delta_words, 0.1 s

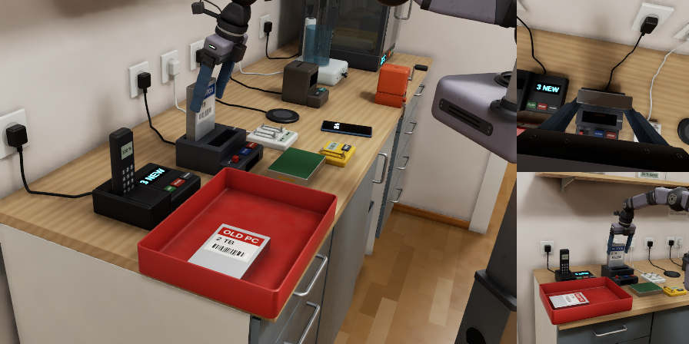R -94 430 1192, -27 95 12, 40 0 92, 102. Camera 589, 3 46 89, 100 -6 0

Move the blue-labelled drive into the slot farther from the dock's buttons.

R left 1 down 39 away 1 tipright 1 close 14
